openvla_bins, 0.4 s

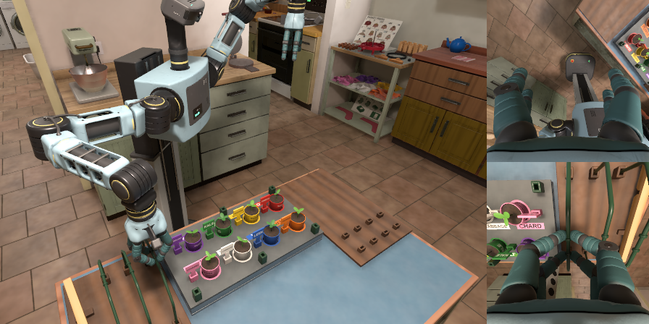R -215 217 711, 0 82 57, -84 31 -45, 2, tips 19 -8 131, 19 10 131, -19 9 131, -19 -8 131. L 178 -405 1101, -1 82 57, -28 54 -79, 112, tips 19 66 131, 19 -66 131, -19 -66 131, -19 66 131. Base. Camera 753, 1 -82 -57

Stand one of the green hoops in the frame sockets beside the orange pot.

170 81 133 128 128 128 0 128 128 127 128 127 127 128 126 127 128 129 127 128 128 128 128 128 128 255 128 128 128 128 128 128 128 128 128 128 128 128 128 128 128
